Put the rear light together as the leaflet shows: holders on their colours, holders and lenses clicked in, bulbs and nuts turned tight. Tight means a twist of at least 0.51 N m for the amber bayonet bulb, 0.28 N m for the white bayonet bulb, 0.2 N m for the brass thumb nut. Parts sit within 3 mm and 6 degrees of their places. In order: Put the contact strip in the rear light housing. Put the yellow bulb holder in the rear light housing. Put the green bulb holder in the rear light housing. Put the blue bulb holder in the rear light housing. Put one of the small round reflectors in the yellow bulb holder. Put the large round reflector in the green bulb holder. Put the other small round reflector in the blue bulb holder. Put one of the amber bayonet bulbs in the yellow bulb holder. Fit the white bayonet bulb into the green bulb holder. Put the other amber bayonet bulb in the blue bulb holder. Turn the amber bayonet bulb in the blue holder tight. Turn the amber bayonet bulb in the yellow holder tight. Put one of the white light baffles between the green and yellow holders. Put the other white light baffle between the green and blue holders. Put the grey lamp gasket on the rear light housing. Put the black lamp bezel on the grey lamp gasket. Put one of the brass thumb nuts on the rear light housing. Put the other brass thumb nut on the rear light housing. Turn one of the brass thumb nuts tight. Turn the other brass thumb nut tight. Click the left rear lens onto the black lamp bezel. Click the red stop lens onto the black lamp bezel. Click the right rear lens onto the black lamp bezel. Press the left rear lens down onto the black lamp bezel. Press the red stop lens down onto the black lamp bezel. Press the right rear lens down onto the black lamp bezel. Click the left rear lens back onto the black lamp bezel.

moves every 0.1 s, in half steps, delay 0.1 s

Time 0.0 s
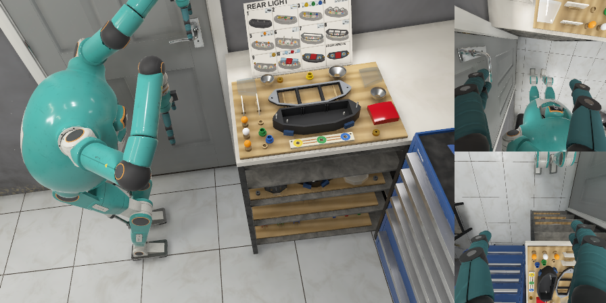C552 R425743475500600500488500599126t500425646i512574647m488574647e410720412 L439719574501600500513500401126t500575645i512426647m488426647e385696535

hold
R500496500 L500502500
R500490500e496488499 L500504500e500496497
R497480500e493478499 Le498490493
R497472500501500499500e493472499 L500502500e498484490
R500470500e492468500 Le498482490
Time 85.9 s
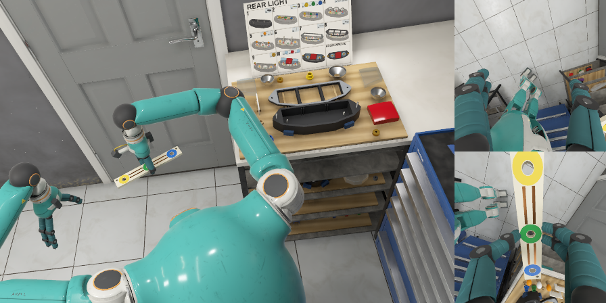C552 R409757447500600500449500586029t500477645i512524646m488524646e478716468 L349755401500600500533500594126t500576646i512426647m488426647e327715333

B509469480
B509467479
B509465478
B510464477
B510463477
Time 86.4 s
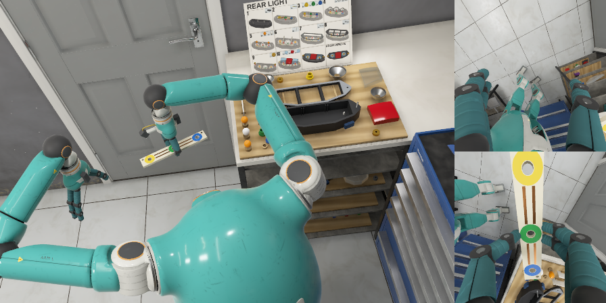C552 R429757464500600500456500590029t500477645i512524646m488524646e500716479 L366755423500600500541500591126t500576646i512426647m488426647e338715356

B510462476
B511462476
B511461475
B511461475
B511460475
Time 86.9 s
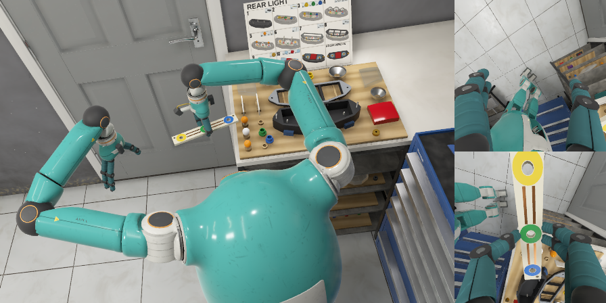C552 R455757482500600500464500593029t500477645i512524646m488524646e527716490 L388755447500600500549500587126t500576646i512426647m488426647e355715383

B511460475
B511460475
B510461475
B510462476
Rt500531486 B510462476
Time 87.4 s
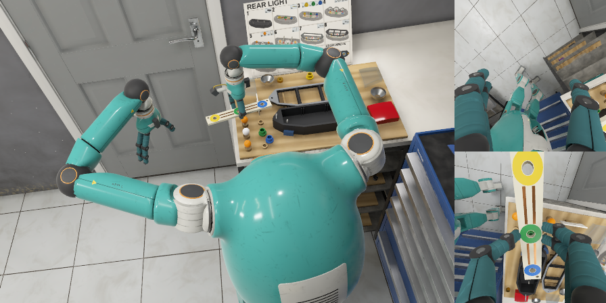C552 R484757498500600500473500596029t500477645i512524646m488524646e556716499 L414755469500600500557500582126t500576646i512426647m488426647e374715409

B510463477
B510465477
B510466478
B509467479
B508469481
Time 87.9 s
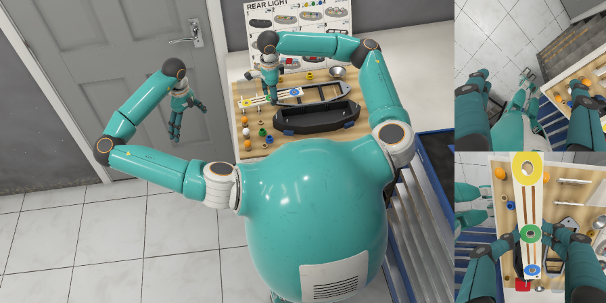C552 R511757510500600500482500598029t500477645i512524646m488523646e583716505 L439755488500600500564500577126t500576646i512426647m488426647e394715431

B508471482
B508473483
B507475483
B507476485
B506479487
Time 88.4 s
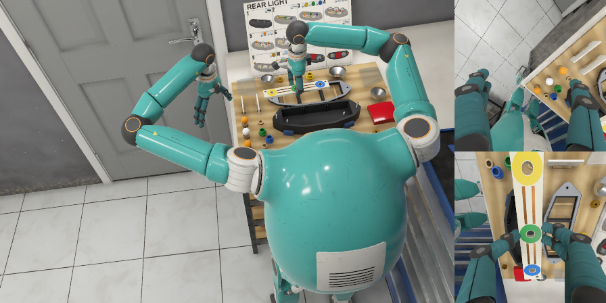C552 R533757518500600500489500599029t500477645i512523646m488523646e605716508 L460755501500600500569500572126t500576646i512426647m488426647e411715447

B505482488
B505484490
B504487492
B503489493
B502492494
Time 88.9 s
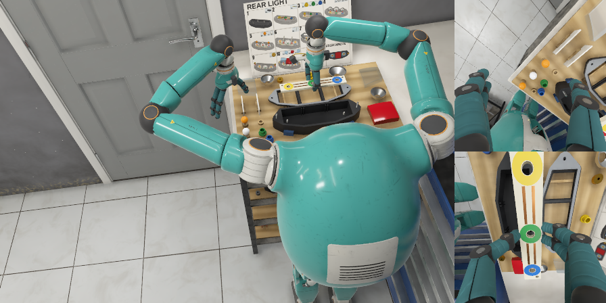C552 R547757522500600500493500600029t500477645i512523646m488523646e618716509 L473755508500600500572500569126t500576646i512426647m488426647e422715456

B502495497
hold
hold
hold
hold
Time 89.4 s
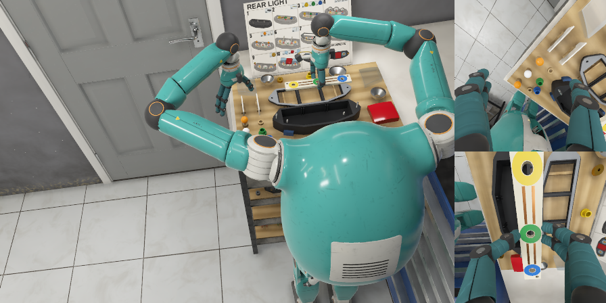C552 R551757523500600500494500600029t500477645i512523646m488523646e622716509 L477755510500600500573500568126t500576646i512426647m488426647e425715459

hold
hold
hold
R498512511e500494500
R497528527e499492499
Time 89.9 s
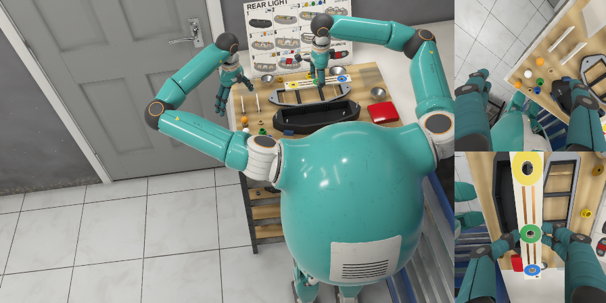C552 R551758523500600500494500600029t500477645i512523646m488523646e622716509 L477755510500600500573500568126t500576646i512426647m488426647e425715459

R494544541e494506500
R493552551503500500500
R493562557
R492562558
R493562557501498501500
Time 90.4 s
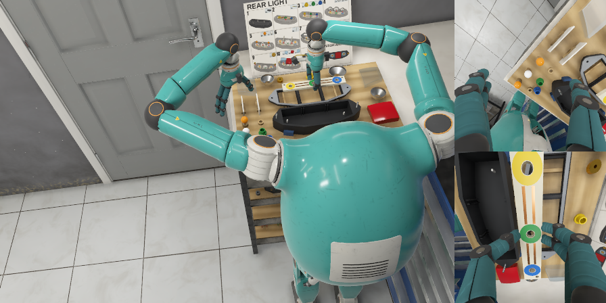C552 R549771536501600501494499600029t500477645i512523646m488523646e619719509 L477755510500600500573500568126t500576646i512426647m488426647e425715459

R493560554
R494550536504500501500
R496538519
R499522507
hold
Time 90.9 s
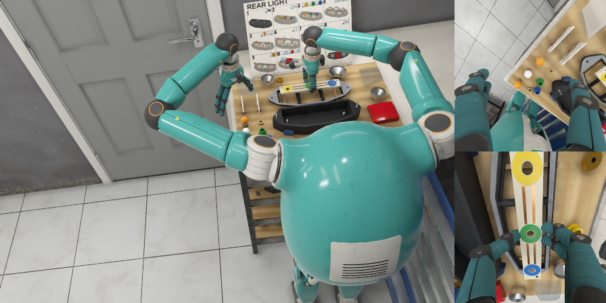C552 R548785546500600502494498600029t500477645i512523646m488523646e613727510 L477755510500600500573500568126t500576646i512426647m488426647e425715459

R500500500
hold
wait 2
R500508494
R498518490499500499500
R500522494
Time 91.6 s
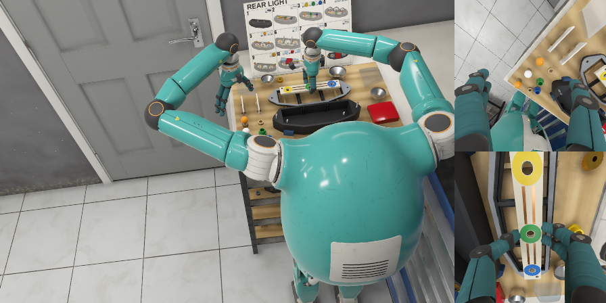C552 R548786546500600503494497600029t500477645i512523646m488523646e614728510 L477755510500600500573500568126t500576646i512426647m488426647e425715459

R499522499
R500518500
R500512500
hold
hold
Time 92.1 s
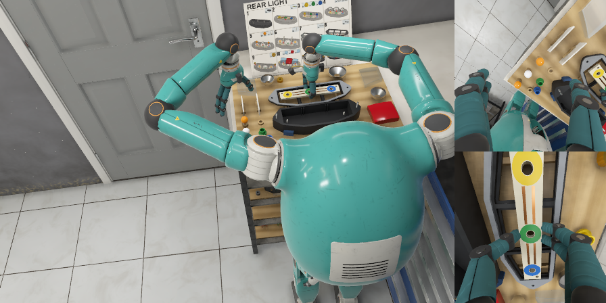C552 R548791545500600502494498600029t500477645i512523646m488523646e613731510 L477755510500600500573500568126t500576646i512426647m488426647e425715459

hold
R500502500t500517494i500486495m500485495
Rt500501500i500499500m500499500
Rt500499500i500501500m500501500
Rt500498500i500502500m500502500
Rt500498500i500502500m500502500
hold
R500498500
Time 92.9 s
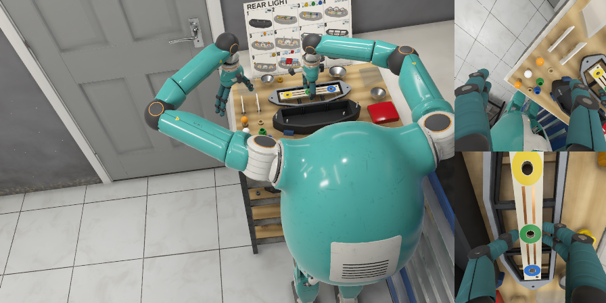C552 R548792545500600502494498600036t500474645i512526646m488526646e613731510 L477755510500600500573500568126t500576646i512426647m488426647e425715459

R500494500i500501500m500501500
R501490501497500500500
R501490501496498502500t500498500
R499494501m500501500
hold
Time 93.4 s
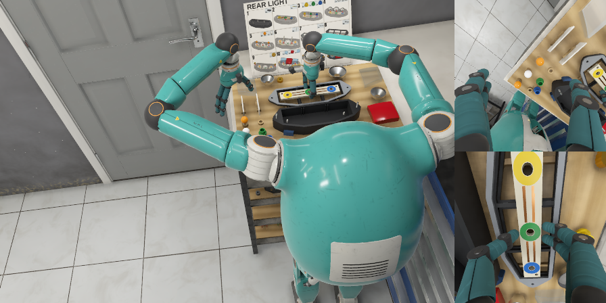C552 R548790545500600500493500600038t500472645i512527646m488527646e613731510 L477755510500600500573500568126t500576646i512426647m488426647e425715459

hold
hold
R500496500i500501500
hold
R500496500
hold
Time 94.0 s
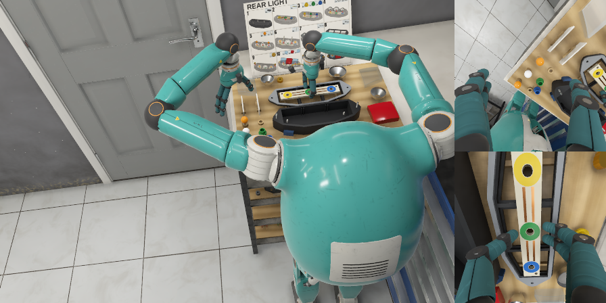C552 R548789545500600500493500600039t500471645i512528646m488528646e613730510 L477755510500600500573500568126t500576646i512426647m488426647e425715459

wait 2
Rt500505500i500496500m500496500
hold
Rt500505500i500496500m500496500
Rt500505500i500496500m500496500
Rt500500501i500496500m500496500
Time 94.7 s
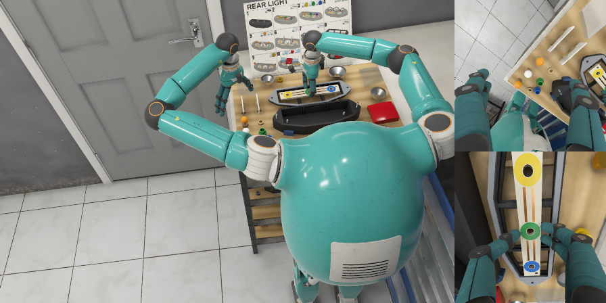C552 R548789545500600500493500600031t500476646i512524646m488524646e613730510 L477755510500600500573500568126t500576646i512426647m488426647e425715459

Rt500501500i500501500m500501500
Rt500506498i500497499m500497499
Rt500508497i500496499m500496499
Rt500507498m500495499
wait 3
Ri500497499m500496499
Rt500504499i500496499
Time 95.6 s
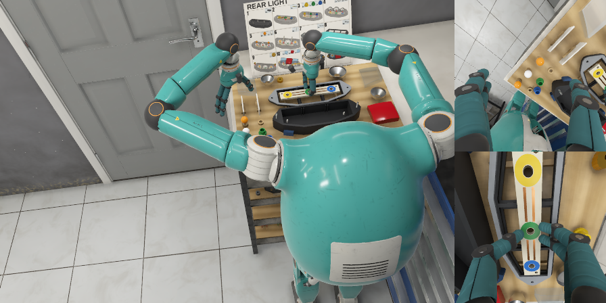C552 R548789545500600500493500600022t500482644i512521646m488521646e613730510 L477755510500600500573500568126t500576646i512426647m488426647e425715459

R501502499t500504499m500496499
R501500499t500504499i500496499m500495499
Rt500504499
R500496500t500505498i500495499m500495499
R500494500t500506498m500494499
R500486500t500507498i500494499
R500478500t500508497m500493498e499480501
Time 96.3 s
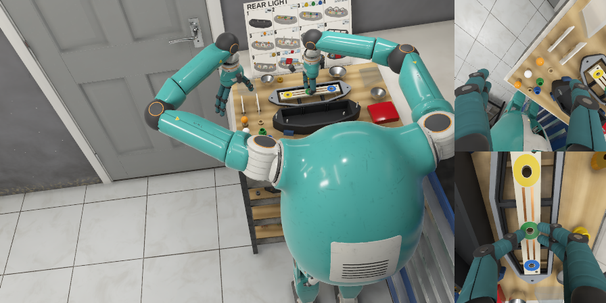C552 R548788545500600500493500600019t500483644i512519646m488519646e613730510 L477755510500600500573500568126t500576646i512426647m488426647e425715459

R500468500t500509497i500493498
R501458496t500510496m500492497
R501462473503500500500t500511495i500492497
R504480440506502500500t500512495i500491497m500491497
R507494416508502500500m500490497
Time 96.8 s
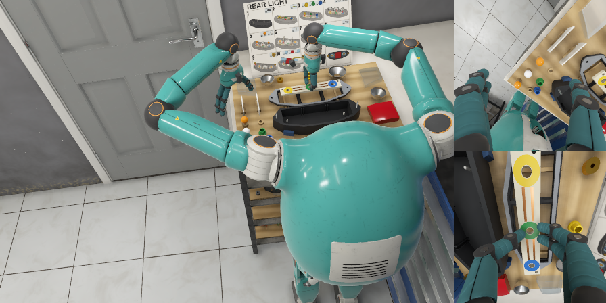C552 R548779541500600502493498600019t500483644i512519646m488519646e615724510 L477755510500600500573500568126t500576646i512426647m488426647e425715459

R507498408508500500500t500513494i500490496m500489496
R507500408507500501500e530494498
R507502411507500501500t500515494i500489496m500488496
R505508428507500501500
R503522456t500516492i500487495m500487495
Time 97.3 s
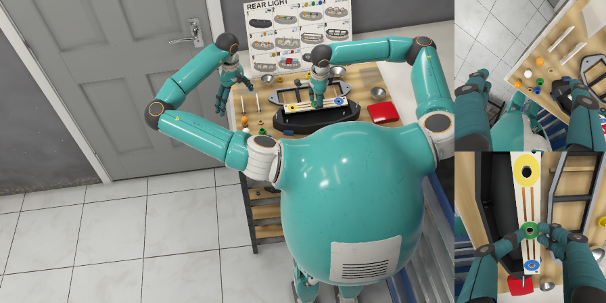C552 R550779517499599511493489599019t500483644i512519646m488519646e624723509 L477755510500600500573500568126t500576646i512426647m488426647e425715459

R501524479
Rt500518492i500486495m500486495
Rt500519491m500485494
Ri500485494m500484494
R500500500t500520490i500484494
hold
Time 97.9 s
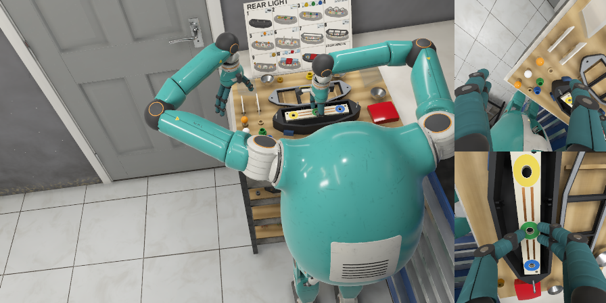C552 R550782512499599512493488599019t500483644i512519646m488519646e624725509 L477755510500600500573500568126t500576646i512426647m488426647e425715459

Rt500522489i500483493m500482493
hold
Rt500523488i500482492m500481492
R501504501501500501500
R501510501502500504500t500525487i500480492m500480491
R501514501502500504500
R501516501t500526486i500479491m500479491
R500518500501500501500
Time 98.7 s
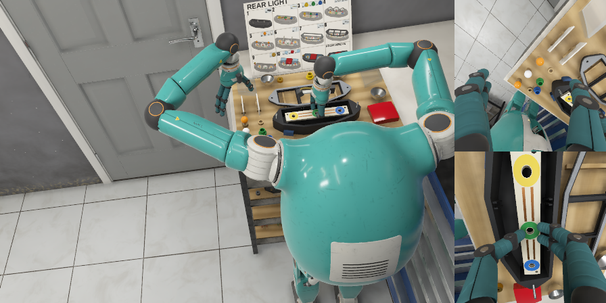C552 R550785513497599513494487599018t500483644i512519646m488519646e626727509 L477755510500600500573500568126t500576646i512426647m488426647e425715459

R500518500t500527485i500478491m500478490
R500514500t500528484i500477490m500477490
hold
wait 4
R500500500
R500502497499500501500
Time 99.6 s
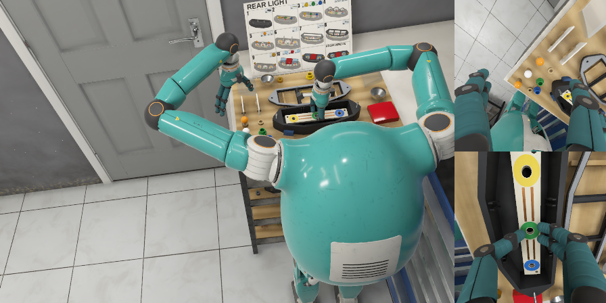C552 R550788513496599513494487599018t500483644i512519646m488519646e626729509 L477755510500600500573500568126t500576646i512426647m488426647e425715459

R500504497
R500504500
R500504503
R500504503
hold
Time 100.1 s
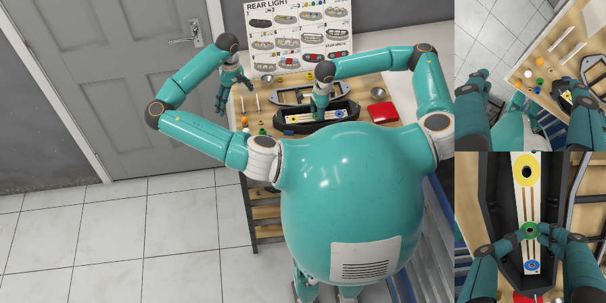C552 R550789513496599513494487599018t500483644i512519646m488519646e627730509 L477755509500600500573500568126t500576646i512426647m488426647e425715459

R500504500
hold
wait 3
R500500503500502500500
hold
hold
